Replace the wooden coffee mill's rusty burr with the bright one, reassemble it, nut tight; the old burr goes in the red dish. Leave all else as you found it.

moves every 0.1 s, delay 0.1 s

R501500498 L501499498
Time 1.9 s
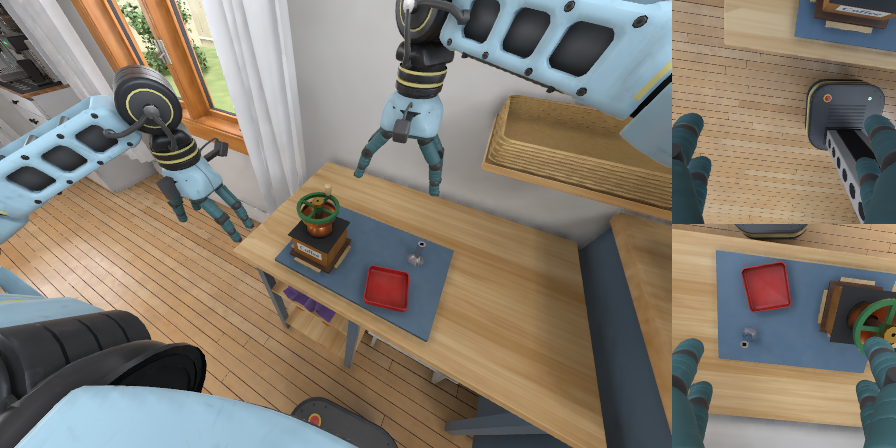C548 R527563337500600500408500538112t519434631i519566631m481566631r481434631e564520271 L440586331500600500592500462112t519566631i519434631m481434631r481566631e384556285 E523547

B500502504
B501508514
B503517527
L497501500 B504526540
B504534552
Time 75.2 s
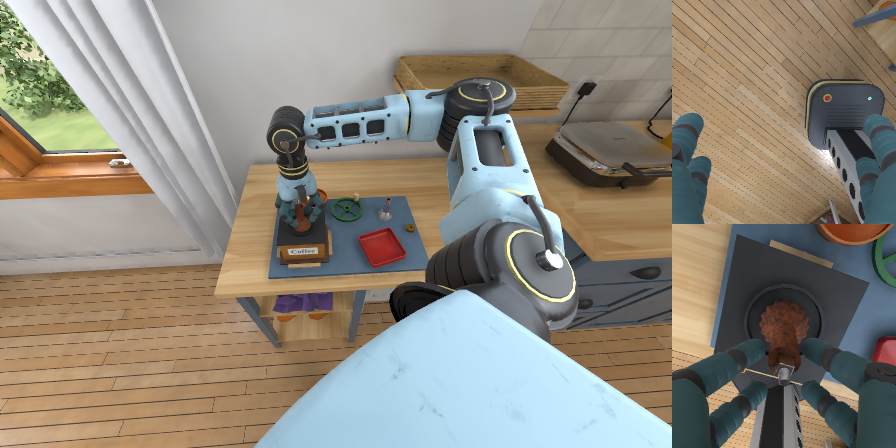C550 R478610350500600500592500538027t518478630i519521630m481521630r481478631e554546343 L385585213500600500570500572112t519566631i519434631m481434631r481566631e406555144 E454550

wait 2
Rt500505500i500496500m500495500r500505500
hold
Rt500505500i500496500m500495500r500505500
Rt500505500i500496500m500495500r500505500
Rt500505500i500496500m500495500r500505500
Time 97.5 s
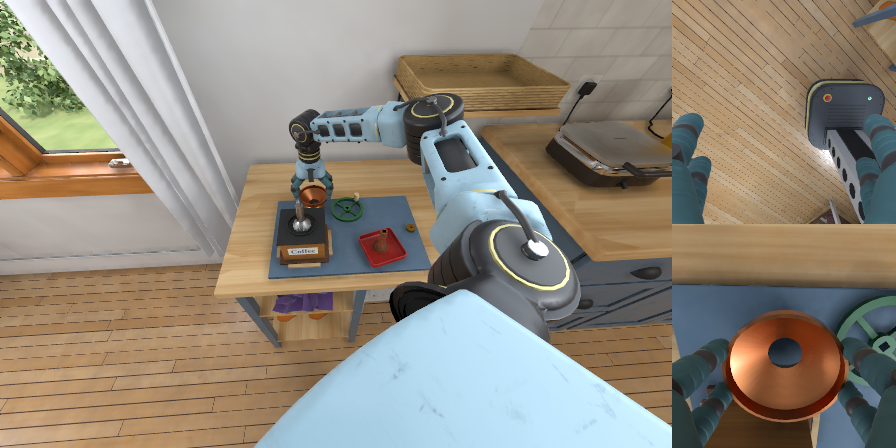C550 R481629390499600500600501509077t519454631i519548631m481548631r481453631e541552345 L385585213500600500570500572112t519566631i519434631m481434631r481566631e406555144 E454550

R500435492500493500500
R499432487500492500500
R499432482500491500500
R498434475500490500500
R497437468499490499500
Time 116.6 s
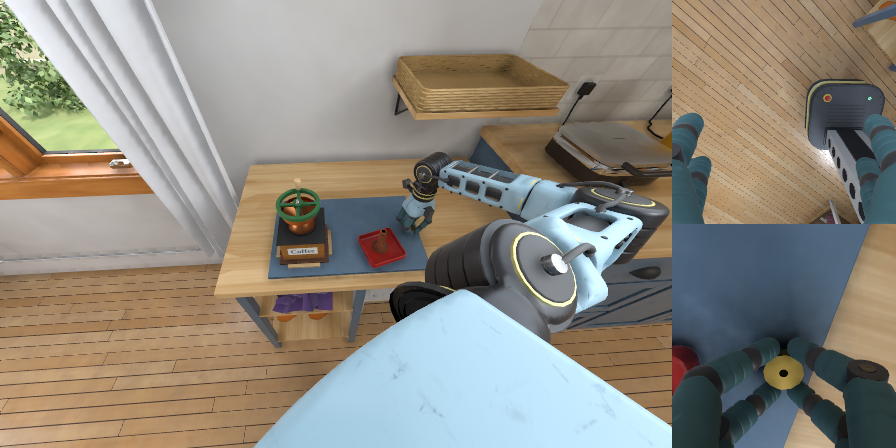C550 R558644369501600500594499533004t519490631i519510631m481509630r481491631e598568306 L384585213500600500570500572112t519566631i519434631m481434631r481566631e406555144 E454550

R499482499r500511495
R492470498500494500500
R483461496500487500500e500498501
R470455494500477500500r500510496e497498507
R460453493500469500500
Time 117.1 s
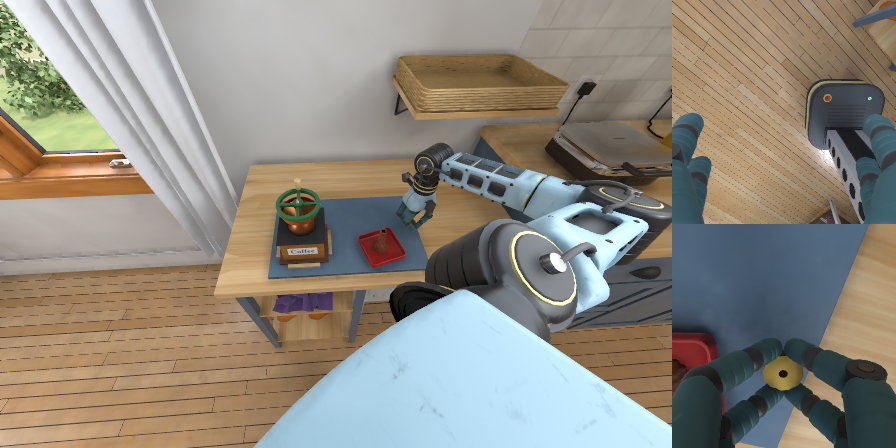C550 R556636368500600500593499538001t519491630i519508630m481508630r481492630e598567306 L384585213500600500570500572112t519566631i519434631m481434631r481566631e406555144 E454550

R452454492499462500500
R447456491499457500500
R445458490499453500500
R444459489499449500500e480486533
R443461489499447500500e476484535
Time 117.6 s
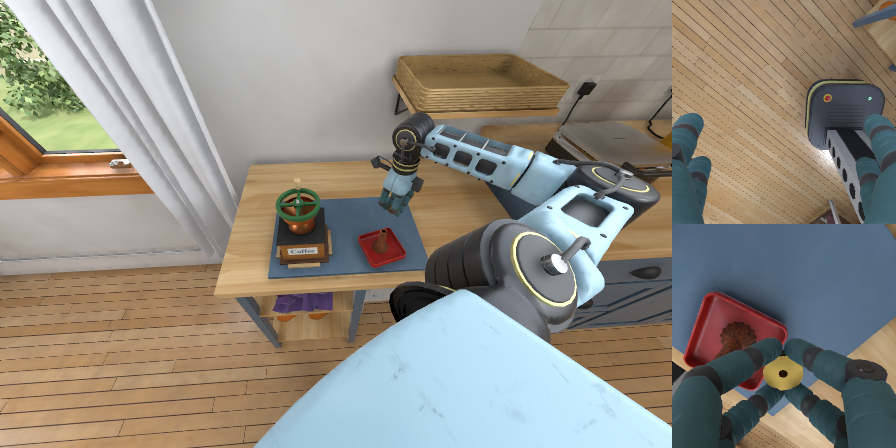C550 R538618365501600500562499579001t519491630i519508630m481508630r481492630e594563314 L384585213500600500570500572112t519566631i519434631m481434631r481566631e406555144 E454550

R443462489500446500500e471482536
R442463489500446501500
R441464489499446501500
R440466489499447501500
R439468489499448500500
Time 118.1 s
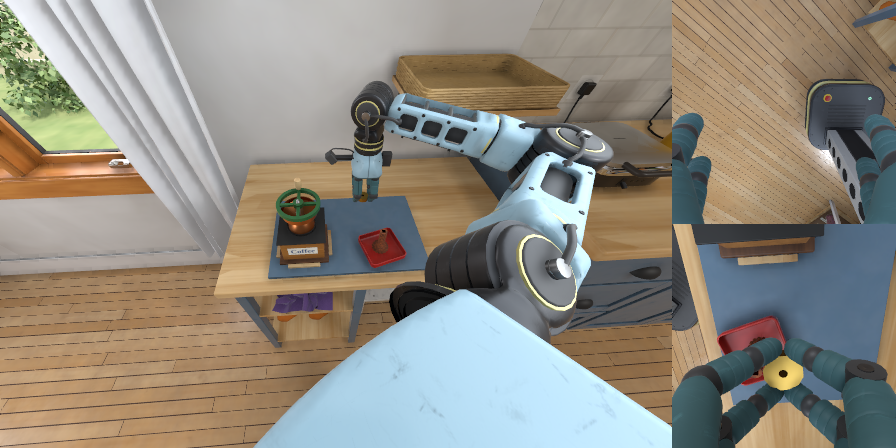C550 R514603361501600500491500600001t519491630i519508630m481508630r481492630e583555328 L385585213500600500570500572112t519566631i519434631m481434631r481566631e406555144 E454550

R438470489500451501500
R437474488500454501500
R437480488500459501500e446472520
R440489488500465501500
R453502491500474501500
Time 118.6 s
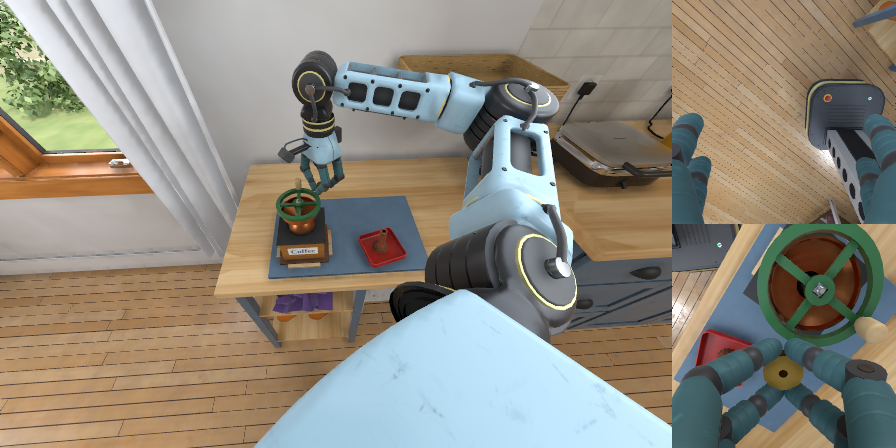C550 R489591357501600500430501572001t519491630i519508630m481508630r481492630e563544340 L385585213500600500570500572112t519566631i519434631m481434631r481566631e406555144 E454550

R469513494500482501500
R485514497500490501500
hold
hold
hold
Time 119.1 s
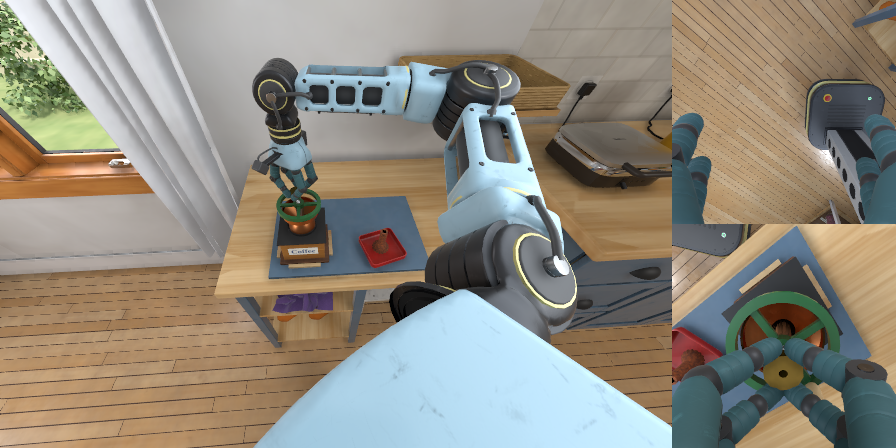C550 R476594355501600500414501551001t519491630i519508630m481508630r481492630e552541343 L385585213500600500570500572112t519566631i519434631m481434631r481566631e406555144 E454550

hold
R502505500500494500500
R502510500500489500500
R503513500500490500500
R502512499
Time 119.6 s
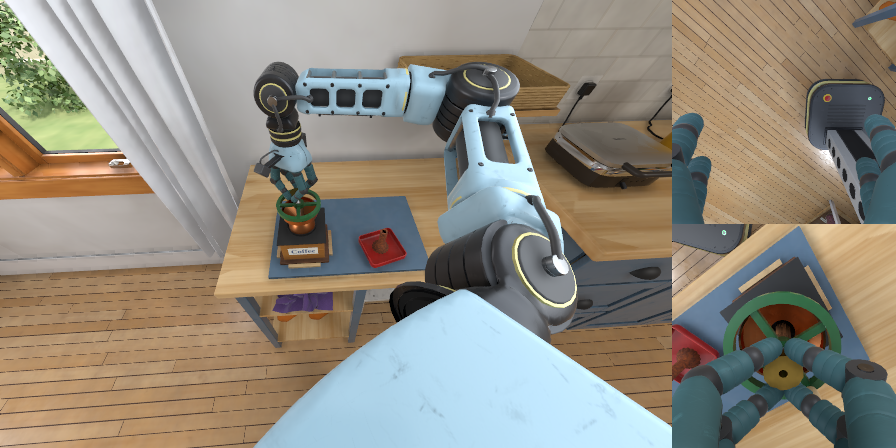C550 R476596355500600500412500547001t519491630i519508630m481508630r481492630e552541343 L385585213500600500570500572112t519566631i519434631m481434631r481566631e406555144 E454550

hold
R501504499
hold
hold
R501500500500524500500t499508497i501487494m501488495r501512494
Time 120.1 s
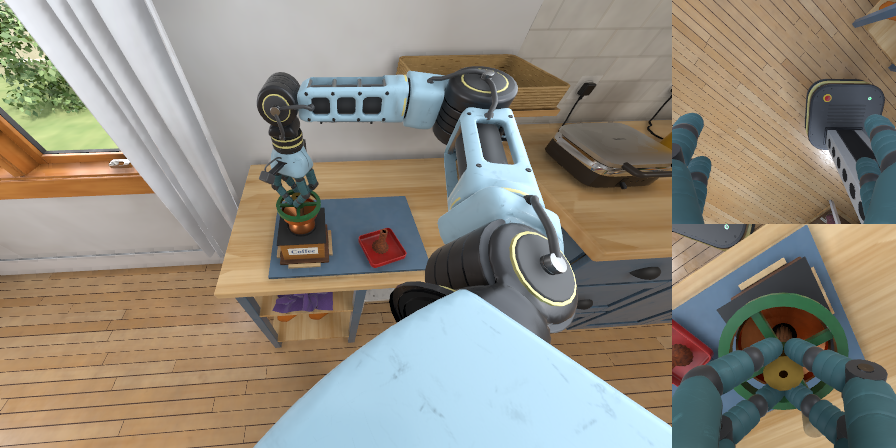C550 R476599355500600500409500542000t519491630i519508630m481508630r481492630e552542343 L385585213500600500570500572112t519566631i519434631m481434631r481566631e406555144 E454550

R501500500500548500500i501486494m501487494r501513494
R501500500500568500500e501496499
R501500499500575501500i500487494m500486494r500513494
R502500499500578501500
R501500499500578500500
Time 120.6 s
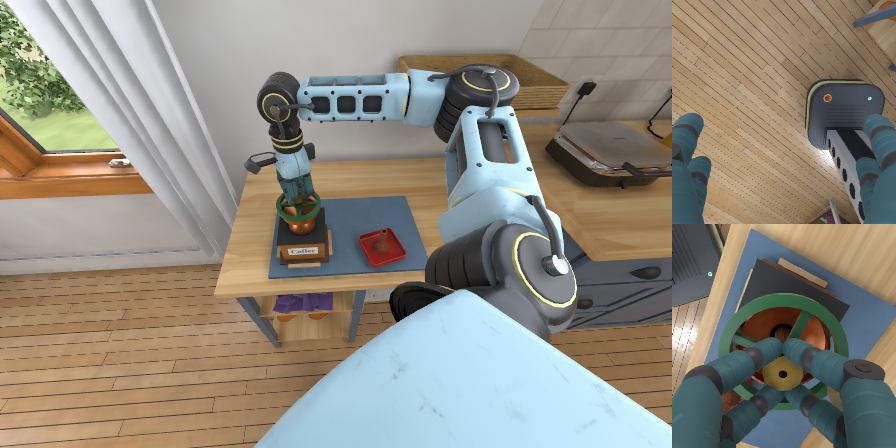C550 R476599355500600500460500592000t519492630i519507630m481507630r481493630e552542343 L385585213500600500570500572112t519566631i519434631m481434631r481566631e406555144 E454550

R501500499500579500500e498498500
R501500499500578500500
R501500499500579500500
R501500499500579500500e500495499
R501500500500579500500
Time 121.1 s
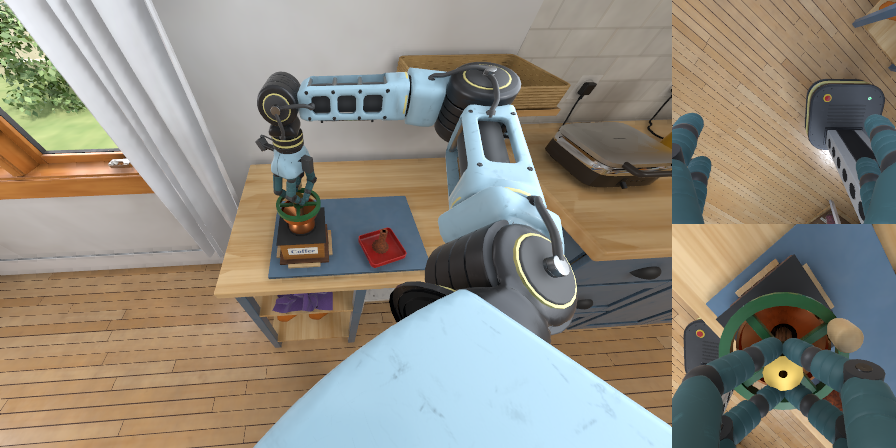C550 R476599355500600500563500577000t519492630i519507630m481507630r481493630e552541343 L385585213500600500570500572112t519566631i519434631m481434631r481566631e406555144 E454550

R501500500500578500500
R501500500500578500500
R501500500500579500500e499495499
R501500500500579500500
R501500500500579500500
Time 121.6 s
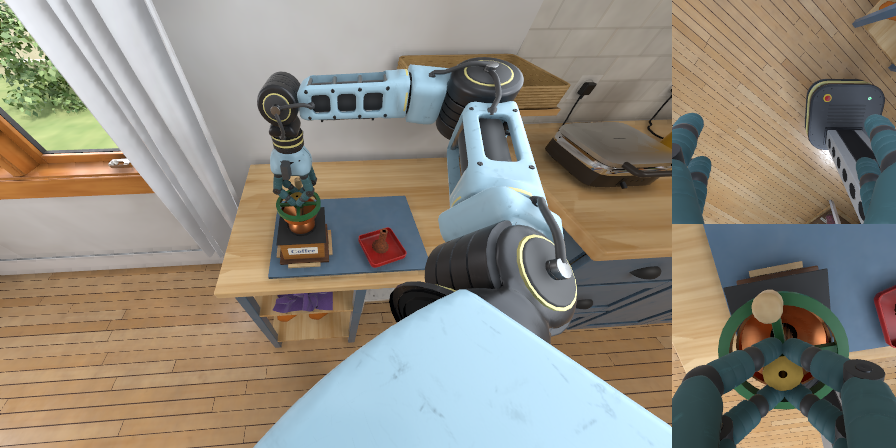C550 R476598355500600500598500479000t519492630i519507630m481507630r481493630e552540343 L385585213500600500570500572112t519566631i519434631m481434631r481566631e406555144 E454550

R501500500500579500500
R501500500500579500500
R501500501500578500500e498497500
R501500501500578500500
R501500501500578500500
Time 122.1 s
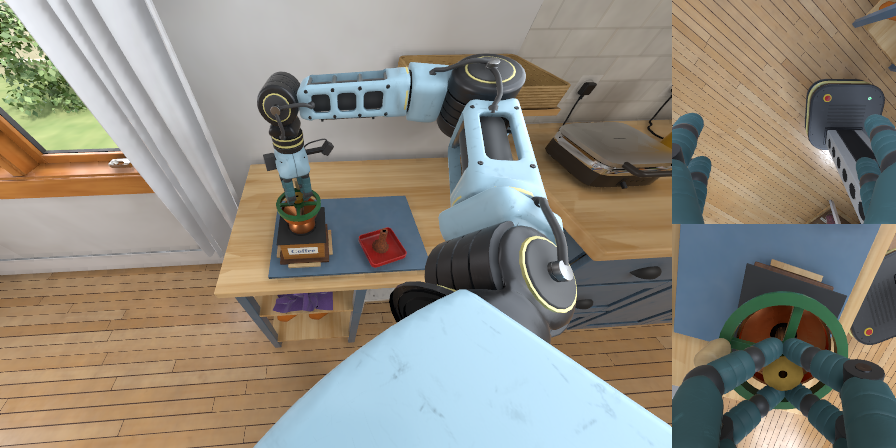C550 R476599355500600500536500407000t519492630i519506630m481507630r481493630e552539343 L385585213500600500570500572112t519566631i519434631m481434631r481566631e406555144 E454550

R501500500500579500500t499508497i500487494m500486493e498495499
R501500500500579500500
R501500500500579500500
R502500500500579500500
R502500500500575500500e499495499
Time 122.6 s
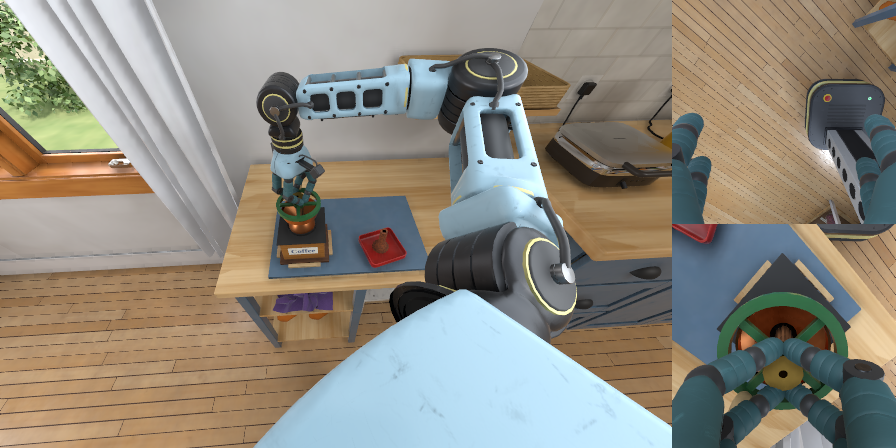C550 R476599355500600500433500425000t519493630i519506630m481507630r481494630e552537342 L385585213500600500570500572112t519566631i519434631m481434631r481566631e406555144 E454550

R502500500500554500500
R502500500500530500500
hold
hold
hold
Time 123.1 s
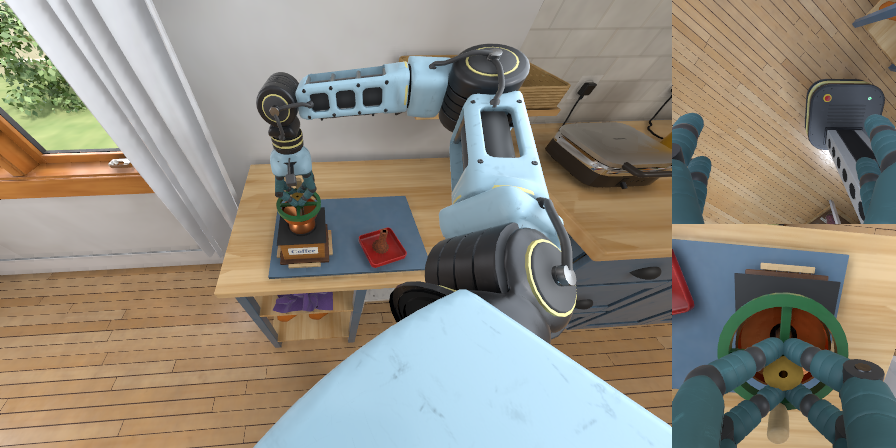C550 R476599355500600500401500485000t519493630i519507630m481507630r481494630e552536342 L385585213500600500570500572112t519566631i519434631m481434631r481566631e406555144 E454550

hold
Rt499507497i500489495m500488494r500511495
R502500500500498500500t499501499i500497498m500496498r500503498
R502500500500497500500t499494500i500506500m500506500r500494500
R502500500500496500500t499491501i500509501m500508501r500490501
R501500500500495500500t499491501i500509501m500508500r500490501
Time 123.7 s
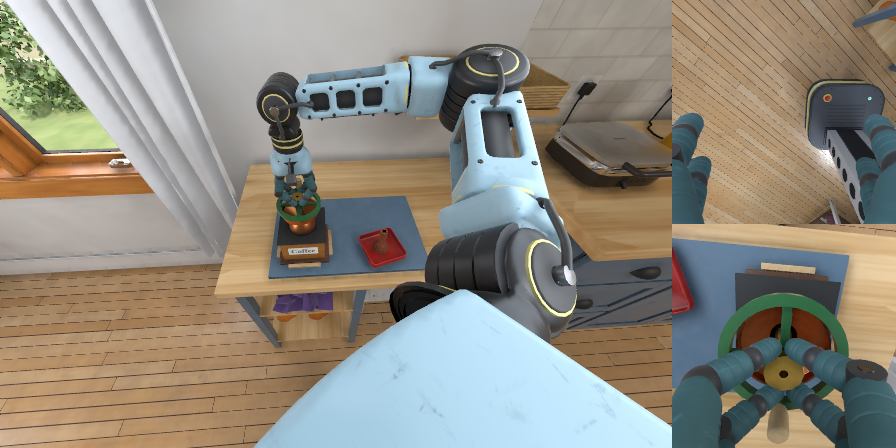C550 R476599355500600500401500484001t519491630i519508630m481509630r481492630e552536342 L385585213500600500570500572112t519566631i519434631m481434631r481566631e406555144 E454550

R501499500500490501500i500508501m500507501r500491502
R500497500500470500500t500498501i500506501m500503501r500496501
R501494499500449500500t500501500i500501500m500501500r500499500
R501493499500432500500i500499500m500499500r500501500e500500500
R501493499500425500500
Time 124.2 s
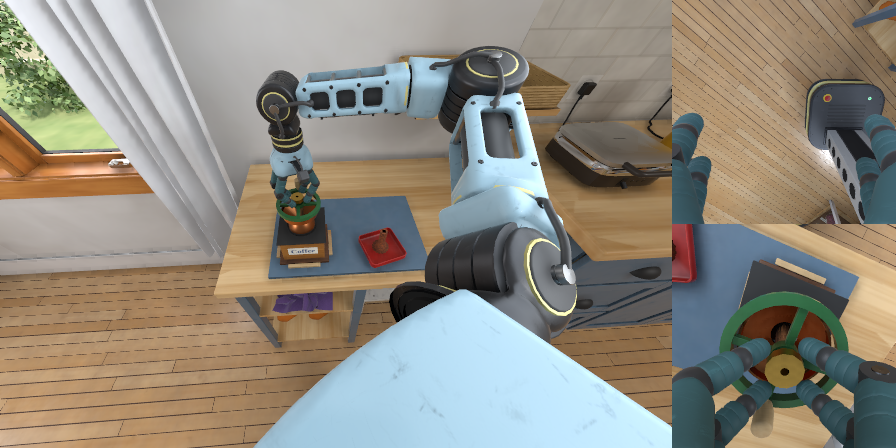C550 R476598355500600500414500449019t518483631i519518631m481517631r481482631e552536342 L385585213500600500570500572112t519566631i519434631m481434631r481566631e406555144 E454550

R501495499500422500500r500501500
R501497500500421500500i500499500
R501499500500421500500e499503501
R501500500500421500500
R501499499501421500500
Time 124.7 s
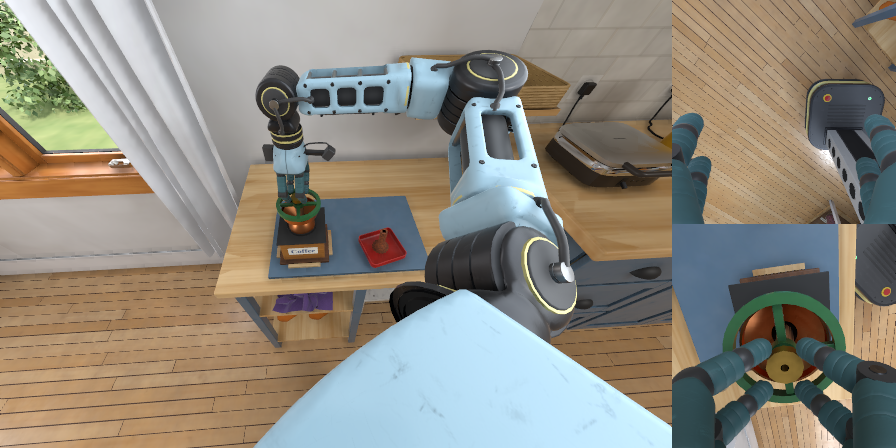C550 R476596355500600500494500400017t518484631i519516631m481516631r481483631e552538342 L385585213500600500570500572112t519566631i519434631m481434631r481566631e406555144 E454550

R501499499501421500500
R501499499500421500500e500500500
R501499499500421500500
R501499500500421500500
R501499499500421500500
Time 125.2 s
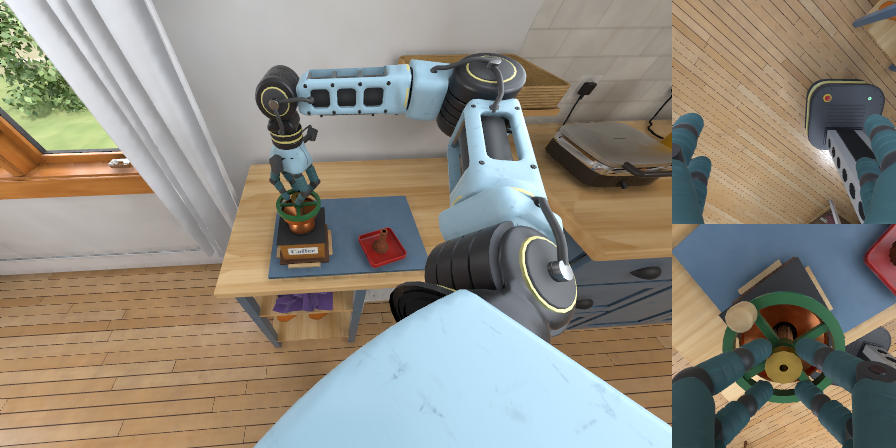C550 R476596355500600500592500460017t518484631i519516631m481516631r481483631e552538343 L385585213500600500570500572112t519566631i519434631m481434631r481566631e406555144 E454550

R501500500500421500500
R501500499500421500500e499503501
R501499500500421500500
R501499499500421500500
R501501500500421500500e500501500
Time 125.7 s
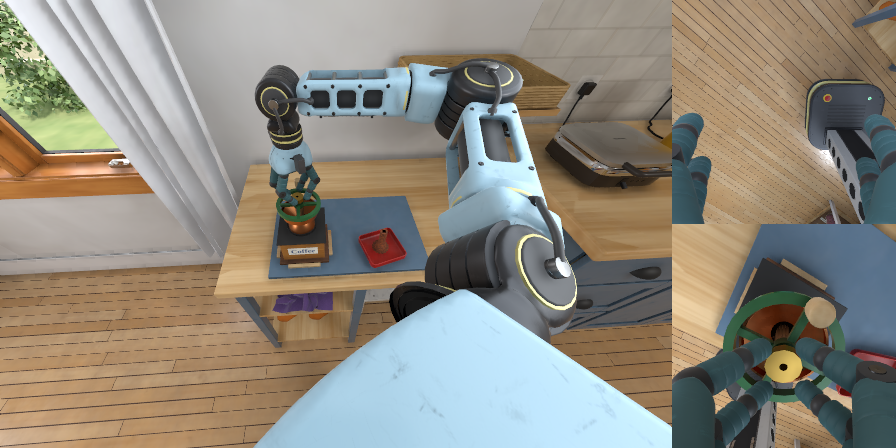C550 R476596355500600500577500564017t518484631i519516631m481516631r481483631e552540343 L385585213500600500570500572112t519566631i519434631m481434631r481566631e406555144 E454550

R501502500500421500500
R501505500500421500500
R501506499500425500500
R501505499500446500500
R501503499500470500500
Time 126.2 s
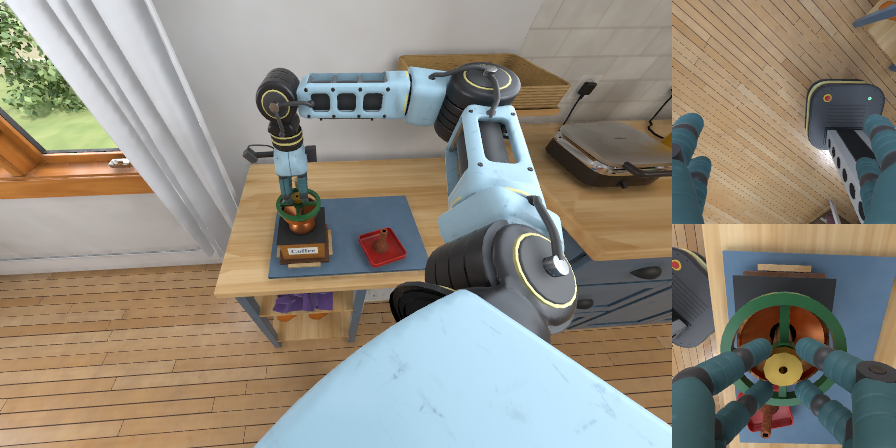C550 R476598355500600500480500598017t518484631i519516631m481516631r481483631e552541343 L385585213500600500570500572112t519566631i519434631m481434631r481566631e406555144 E454550

hold
hold
hold
hold
Rt500505500i500495500m500495500r500505500
R501500500499502501500
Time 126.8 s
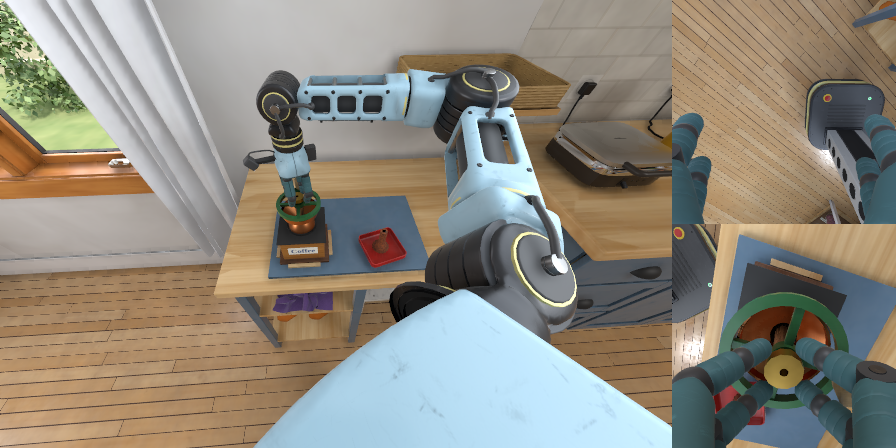C550 R476598355500600500464500593016t518484631i519516631m481516631r481484631e552542343 L385585213500600500570500572112t519566631i519434631m481434631r481566631e406555144 E454550

Rt500505500i500495500m500495500r500505500
R501499500500503500500t501500500i500495500m500495500r500505500
R501499499500503500500t500499500i500495500m500495500r500505500
R501499499500504500500i500499500m500495500r500505500
R501500499500505500500i500501500m500494500r500500499
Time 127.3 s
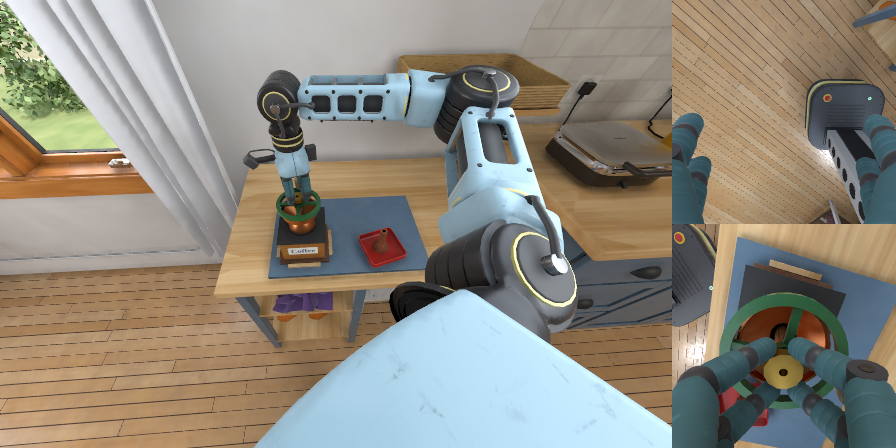C550 R476598355500600500467500594008t519487631i519511632m481510631r481489632e552542343 L385585213500600500570500572112t519566631i519434631m481434631r481566631e406555144 E454550

R501500499500511500500t500504499i500494498m500495498r500506498
R500500499500530500500t500508497i500488495m500489495r500511495e498497500
R500500499500551500500t500511495i500482492m500484491r500517492
R501499499500567500500m500484491
R501499499500575500500t500509496m500484491r500516492e499494499
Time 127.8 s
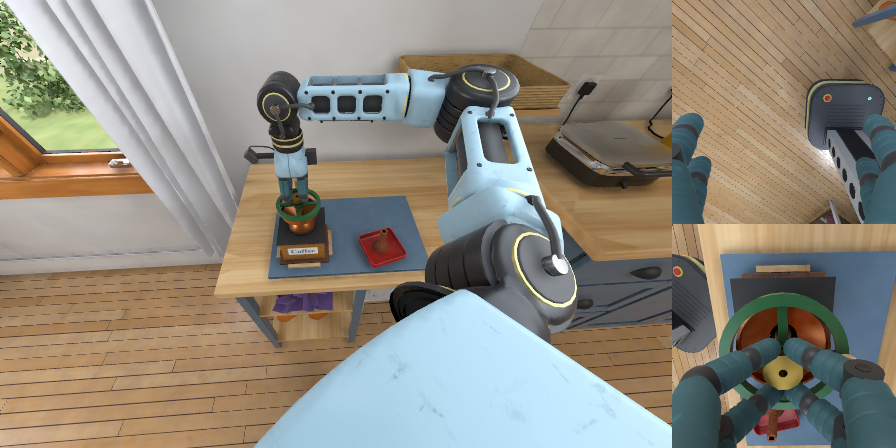C550 R476599355500600500504500600001t519490630i519507630m481507631r481493631e552542343 L385585213500600500570500572112t519566631i519434631m481434631r481566631e406555144 E454550

R501499499500578500500t500508497
R500499499500579500500m500485492
R500499499500579500500
R500499499500579500500
R500499499500578500500e498497500
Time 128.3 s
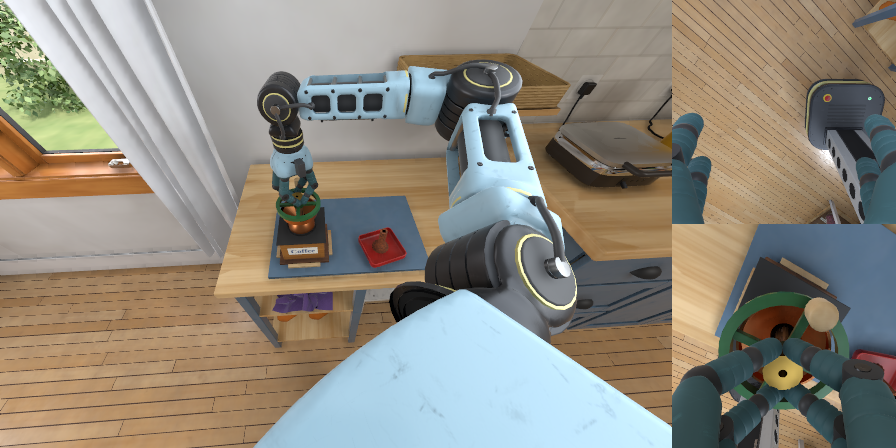C550 R476599355500600500590500543000t519491630i519507630m481507631r481493630e552540343 L385585213500600500570500572112t519566631i519434631m481434631r481566631e406555144 E454550

R500498500500578500500
R500498500500579500500
R500499500500579500500e499495499
R500499500500579500500
R501499500500579500500
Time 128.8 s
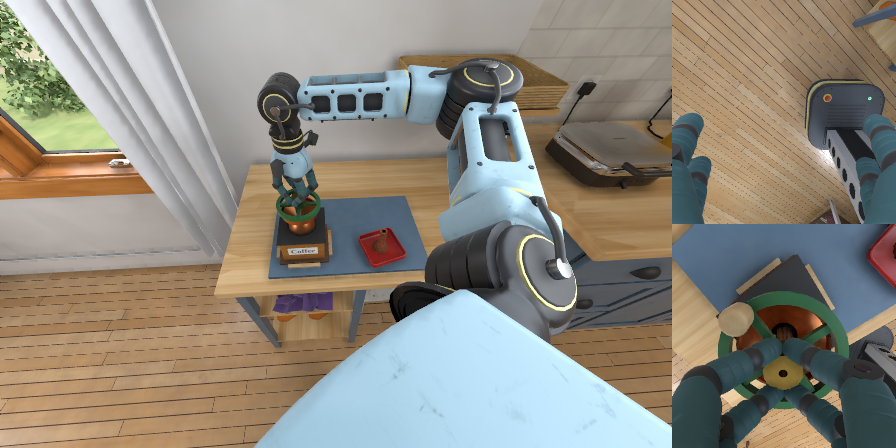C550 R476599355500600500580500440000t519491630i519507630m481507631r481493630e552540343 L385585213500600500570500572112t519566631i519434631m481434631r481566631e406555144 E454550

R501499500500579500500
R501499500500579500500e498494499
R501498500500579500500
R501498500500579500500
R501499500499579500500
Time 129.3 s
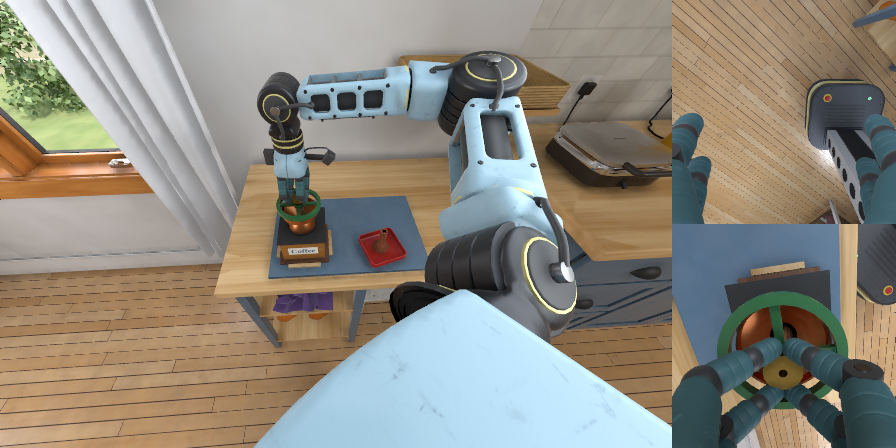C550 R476599355500600500482500402000t519491630i519507630m481507631r481493630e552538342 L385585213500600500570500572112t519566631i519434631m481434631r481566631e406555144 E454550

R501499500499578500500
R501499500500578500500e499495499
R502498500500575500500
R502498500500555500500
hold
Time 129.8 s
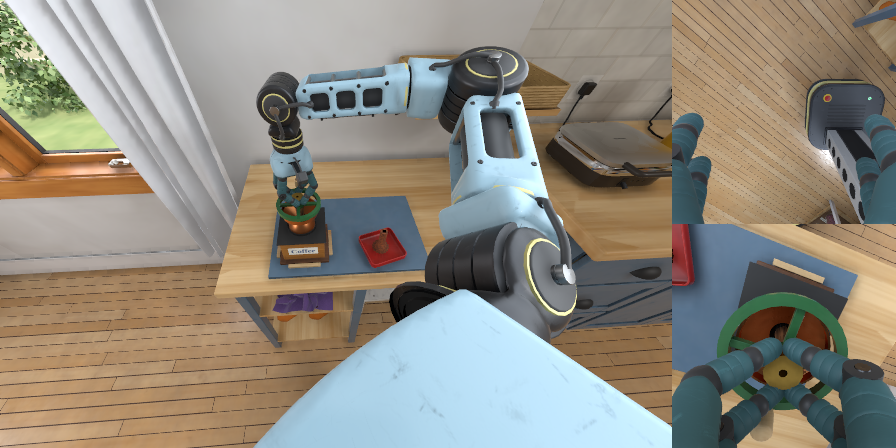C550 R476599355500600500408500460000t519491630i519507630m481507631r481493630e552537342 L385585213500600500570500572112t519566631i519434631m481434631r481566631e406555144 E454550

hold
hold
hold
hold
R501499499500499500500t499506497i500487493m500487493r500513493
R501499499500498500500t499501499i500496497m500496497r500504497
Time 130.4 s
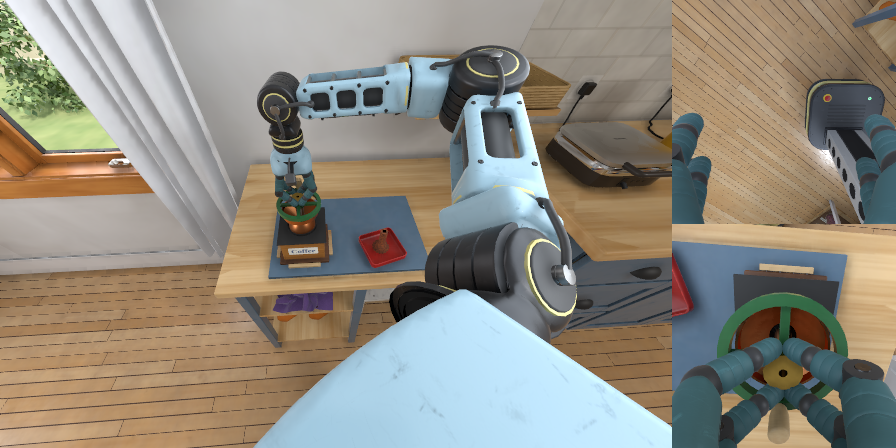C550 R476599355500600500401500486000t519491630i519507630m481507631r481493630e552536342 L385585213500600500570500572112t519566631i519434631m481434631r481566631e406555144 E454550

R501498499500497500500t499495501i500506500m500506500r500494500
R502498499500496500500t500493502i500509501m500509501r500491501
R501498499500495500500t500493502i500509501m500509501r500491501
R501499499500489500500t500495501i500508501m500507501r500492501
R501497500500470500500t500499500i500503500m500503500r500497500
